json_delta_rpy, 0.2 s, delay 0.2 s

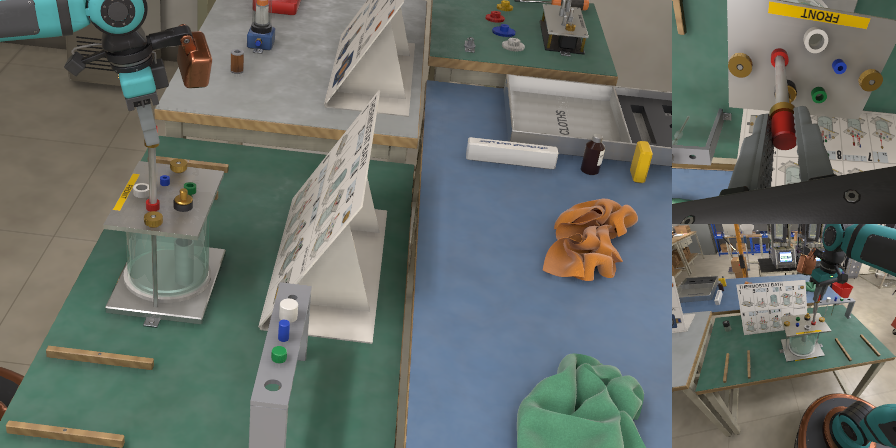R 449 -1 1078, 19 1 -98, -3 100 0, 18. Camera 334 -1427 1841, 24 80 -54, 97 -24 7

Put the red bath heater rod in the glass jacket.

{"arm": {"position": {"x": -0.1, "y": -0.1, "z": -30.3}, "grip": 0.08}}
